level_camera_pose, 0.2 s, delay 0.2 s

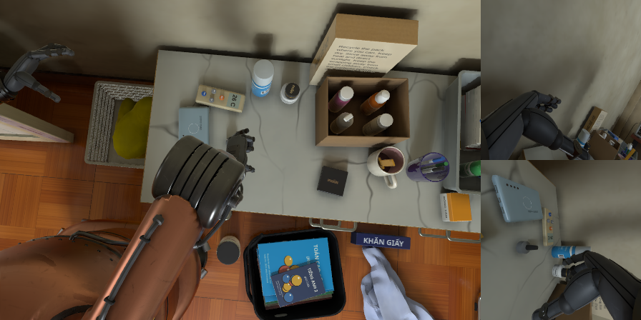R 26 971 142, 51 86 8, -13 -2 99, 60, tips 13 -10 103, 13 89 103, 5 36 62, -8 34 55. L -369 788 272, 97 6 -24, -25 18 -95, 81, tips 13 10 103, 18 -89 104, 3 -89 105, -11 -90 102. Camera 1079, 0 99 12, 100 0 0
R506743285551586508487498599060t500500500i500500500m500500500r500500500 L408697318597506476475518405081t500500500i500500500m500500500r500500500

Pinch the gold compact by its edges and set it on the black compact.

R486748272556582513478499598060
